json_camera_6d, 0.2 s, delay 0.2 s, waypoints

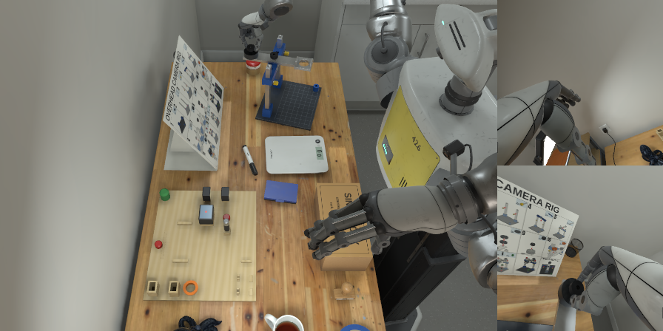R 7 -435 1532, 4 60 80, -84 -42 36, 13, tips 15 28 134, 17 69 135, 7 47 79, -11 43 70. L 146 110 625, -47 61 64, 86 17 48, 104, tips 9 10 133, 25 -112 135, 6 -113 135, -11 -113 131. Base. Camera 1229, 0 -59 -81
{"right": {"position": [0.007, -0.435, 1.532], "rotation": [-0.546, 0.683, -0.485, -0.837, -0.416, 0.356], "gripper": 0.013, "thumb": [0.015, 0.028, 0.134], "index": [0.017, 0.069, 0.135], "middle": [0.007, 0.047, 0.079], "ring": [-0.011, 0.043, 0.070]}, "left": {"position": [0.146, 0.110, 0.625], "rotation": [-0.185, -0.778, 0.601, 0.861, 0.167, 0.481], "gripper": 0.104, "thumb": [0.009, 0.010, 0.133], "index": [0.025, -0.112, 0.135], "middle": [0.006, -0.113, 0.135], "ring": [-0.011, -0.113, 0.131]}, "base": [0.000, 0.000, 0.000]}

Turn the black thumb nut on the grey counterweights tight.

{"right": {"position": [0.008, -0.435, 1.531], "rotation": [-0.883, 0.396, -0.251, -0.467, -0.693, 0.550], "gripper": 0.000, "thumb": [0.016, 0.047, 0.129], "index": [0.019, 0.050, 0.129], "middle": [0.007, 0.047, 0.073], "ring": [-0.011, 0.043, 0.066]}, "left": {"position": [0.146, 0.110, 0.625], "rotation": [-0.184, -0.777, 0.602, 0.865, 0.163, 0.475], "gripper": 0.104, "thumb": [0.009, 0.010, 0.133], "index": [0.025, -0.112, 0.135], "middle": [0.006, -0.113, 0.135], "ring": [-0.011, -0.113, 0.131]}, "base": [0.000, 0.000, 0.000]}
